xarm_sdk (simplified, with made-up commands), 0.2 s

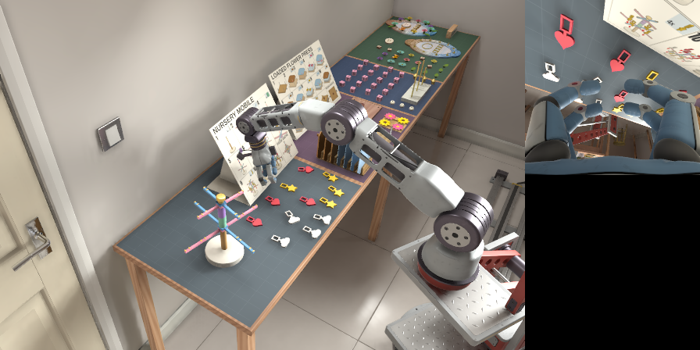R 538 -616 903, -21 22 -95, -51 -86 -8, 29, tips 18 -22 131, 18 23 131, -18 23 131, -18 -23 131. Base. Camera 1164 559 2047, -34 -68 -64, -89 45 0
arm.set_servo_cartesian([537.5, -616.3, 903.3, -175.1, 16.9, -29.2])
arm.set_gripper_position(198)
arm.move_thumb(18.1, -22.4, 131.0)
arm.move_index(18.4, 22.9, 131.0)
arm.move_middle(-18.4, 22.8, 130.9)
arm.move_ring(-18.4, -22.8, 130.8)
base.move(0.0, 0.0, 0.0)

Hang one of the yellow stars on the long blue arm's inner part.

arm.set_servo_cartesian([489.7, -640.6, 863.2, -177.7, 16.3, -40.4])
arm.set_gripper_position(199)
arm.move_thumb(18.1, -22.1, 131.1)
arm.move_index(18.4, 23.0, 130.9)
arm.move_middle(-18.4, 22.9, 130.8)
arm.move_ring(-18.4, -22.9, 130.8)
base.move(-0.1, 0.1, 0.0)
